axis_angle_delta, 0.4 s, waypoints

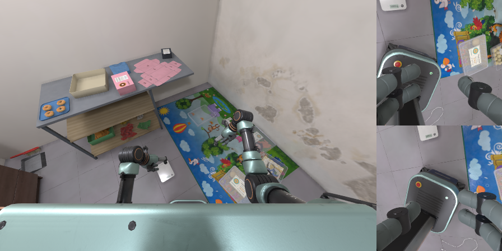R 485 -194 103, -13 32 -94, 34 -87 -35, 40, tips 0 -29 146, 12 28 146, -12 28 146. L 350 155 102, 12 -32 -94, 34 -88 34, 40, tips 0 29 145, 12 -28 147, -12 -28 147. Base. Head 0 55. Camera 128 0 807, 57 0 -82, 0 -100 0

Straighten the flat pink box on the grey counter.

right position: -0.7 0.5 0.6; rotation: -0.58 -0.81 0.01 0.6; gripper: 4.0; thumb: 0.0 0.0 0.0; index: 0.0 0.0 0.1; middle: 0.0 0.0 0.1
left position: -0.7 0.5 0.3; rotation: -0.56 -0.83 0.02 0.6; gripper: 4.0; thumb: 0.0 0.0 0.0; index: 0.0 0.0 0.0; middle: 0.0 0.0 0.0
base: 10.0 -1.9 -4.4
